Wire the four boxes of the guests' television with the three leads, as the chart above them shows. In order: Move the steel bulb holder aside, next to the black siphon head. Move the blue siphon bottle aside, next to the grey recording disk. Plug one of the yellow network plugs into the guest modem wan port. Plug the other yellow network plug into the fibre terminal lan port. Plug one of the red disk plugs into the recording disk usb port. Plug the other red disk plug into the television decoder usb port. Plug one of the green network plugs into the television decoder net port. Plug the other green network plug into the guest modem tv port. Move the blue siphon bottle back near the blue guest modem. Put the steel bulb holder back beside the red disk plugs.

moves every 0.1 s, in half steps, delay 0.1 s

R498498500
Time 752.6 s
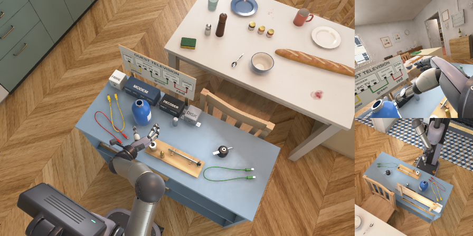C565 R468769363505528596598481500081t513490603i518589604m503590605r489590602e480711288

hold
Ri501500500r500491501
Rm501500500r500464495
Ri502500500m502500500r502447472
Rr502458456
Rr502482465
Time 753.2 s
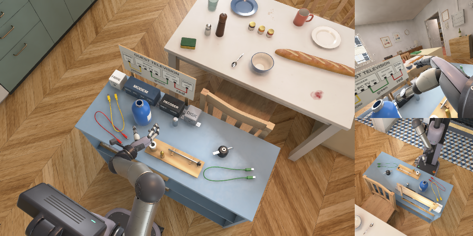C565 R468769363505528596598481500081t513490603i519589604m505590605r490542586e480711288

Rr501497483
Rr500499494
Rr500500495
B502504498
B508514494
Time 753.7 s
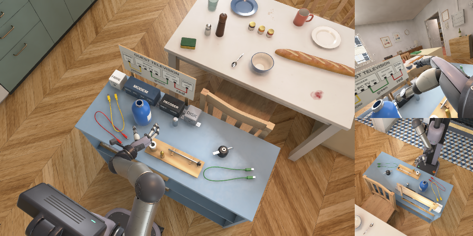C565 R468769363505528596598481500081t513489603i520589604m505590605r491533556e480711288

B515528489
R493502507 B522540484
B527549480
B530553477
B529553477
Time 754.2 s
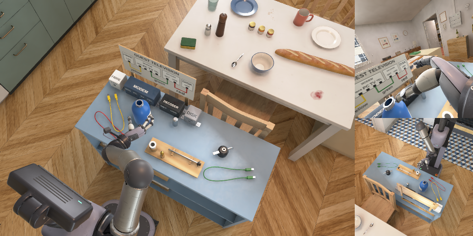C565 R461769376510528595598481495081t513489603i520589604m505590605r491534555e471711299

B526547480
B521538484
B515526489
B507513494
hold
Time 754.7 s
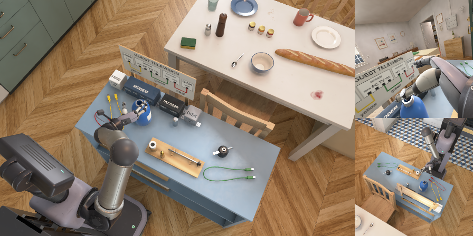C565 R454770392516528595598481489081t513489603i520589604m505590605r491534555e459711315

hold
hold
hold
hold
R508510503496502502500t500507501i500490501m500493500
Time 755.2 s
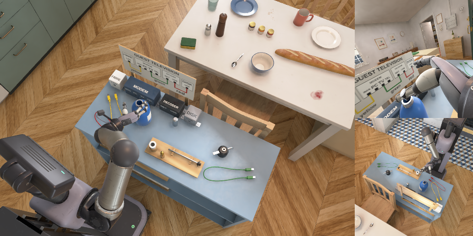C565 R455769391516528595598481489081t513489603i520589604m505590605r491534555e459711315

R520524502492506503500t500512501i500487501m500488500
R544548499485512508500t500508501i500494500m500488500
R564568497479518512500t500505500i500496500m500495500
R582584493476522517500t500504500
R591592490474524519500t500516500i500491500m500494499r500500498
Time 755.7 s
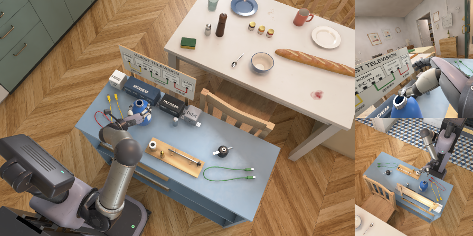C565 R462777391520536591598484484065t513500605i520577605m505577605r491534555e461713316

R595596489472524519500t500505500i500498500m500497500r500501500
R595594489472524519500t500498500i500501500m500499500r500500501
R591592490474524519500r500500501
R587588490474522521500i500502500
R583584490478520521500m500501500
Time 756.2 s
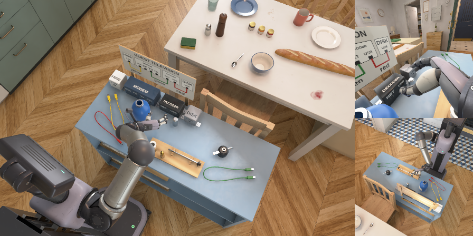C565 R481797389528555578595493471058t513504605i520575606m505575605r492534556e471721319

R577576491480516518500
R561562491483514514500
R543544493487510512500
R524524497
hold
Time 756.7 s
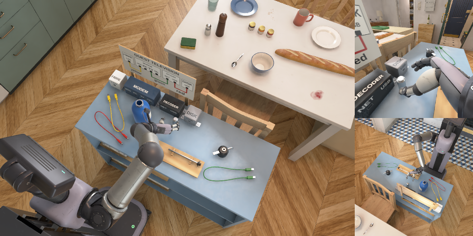C565 R495811387529568568592499461060t513503605i520575606m505576605r492534556e477729319

R502502500
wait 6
R496496498
hold
hold
hold
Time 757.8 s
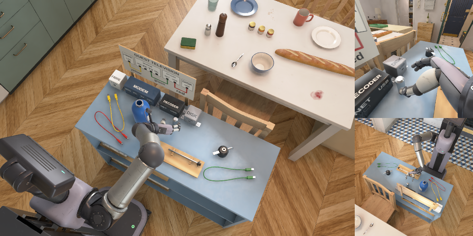C565 R495811387529568567592500461060t513503605i520575606m505576605r492534556e478730319

hold
R503510508
R508522515
R515542528
R518556536
R518560534
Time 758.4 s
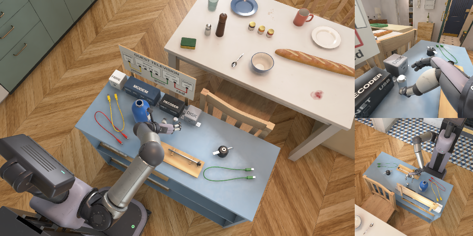C565 R497815390529568567592500461060t513503605i520575606m505576605r492534556e478732321

R513554529
R508542519
R503530512
R502518504
R500508502
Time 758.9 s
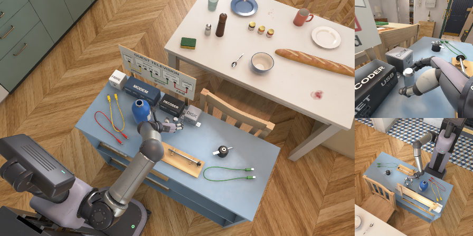C565 R500825395529568567592500461060t513503605i520575606m505576605r492534556e477741327

hold
Rt500503500i500497500m500496500
Rt500504500i500496500m500495500
Ri500496500m500495500
Rt500504500i500496500m500495500
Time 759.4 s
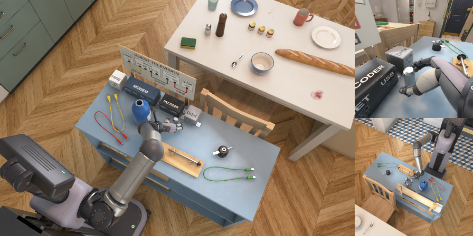C565 R500826395529568567592500461054t513506605i520572606m505572605r492534556e477742327

R498498498i500496500m500495500
Rt500504500i500495500m500495500
Ri500495500m500495500
Rt500504500i500495500m500495500
Rt500504500i500495500m500495500
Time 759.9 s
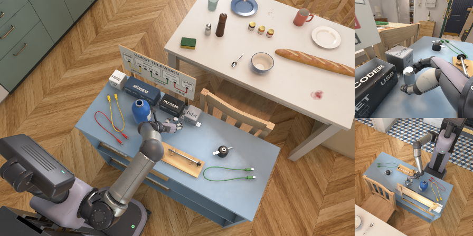C565 R500826395529568567592500461042t513511605i520566606m505564605r492534556e477742327

Rt500504500i500495500m500495500
Rt500504500i500494500m500495500
Rt500505500i500494500m500495500
Rt500505500i500494500m500495500
Rt500505500i500494500m500495500
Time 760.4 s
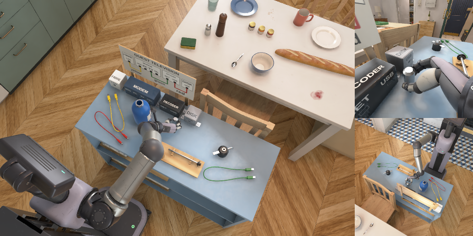C565 R500826395529568567592500461027t513517605i520557606m505557605r492534556e477742327

Rt500506500i500494500m500497500
Rt500504499i500498499m500499499
Rt500508498i499497498m500497498r500500499
Rt501512497i499495498m500495498r500500497
Rt501513497i499494498
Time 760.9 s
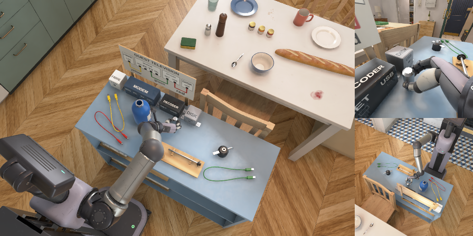C565 R500826395529568567592500461023t513519605i520554605m505554605r492534555e477742327

Ri499493498m500494498r500500498
Rr500500498
Rr500500498
hold
Rr500500498
hold
R498494500
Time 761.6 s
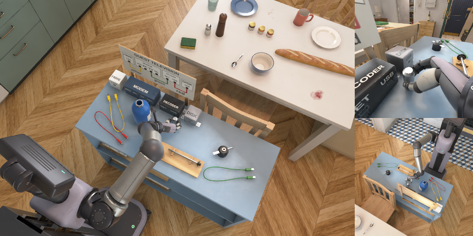C565 R500826395529568567592500461022t513520605i520554605m505554605r492534550e477742327

R498488500r500501498
R498476500
R498462498
R501454492
R508450483r500501499
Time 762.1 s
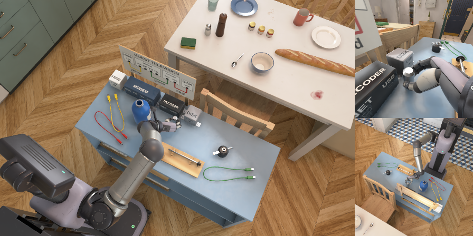C565 R500822395529568567592500461022t513520605i520554605m505554605r492535548e477740326

R520460465
R536470444
R554482427
R569490420
R584496424
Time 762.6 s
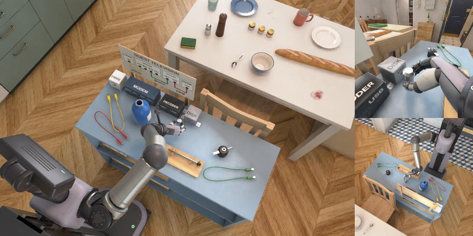C565 R506816386529568567592500461022t513520605i520554605m505554605r491536547e481733319

R595498433
R602498442
R607498452
R610498461
R610498477
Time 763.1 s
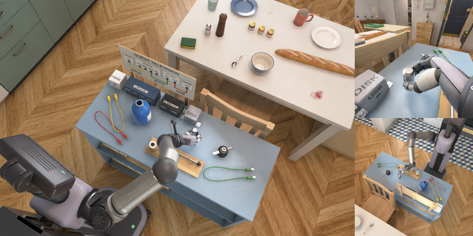C565 R526816374528568567592500461022t513520605i520554605m505554605r491536547e490732306

R612498495
R612498515
R614496529
R613496537
R611496538
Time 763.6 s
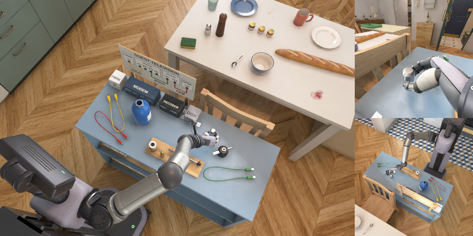C565 R549816375528569567592500461022t513520605i520554605m505554605r491536547e494736303

R605500538
R590506534
R567514527
R542524519
R519532510
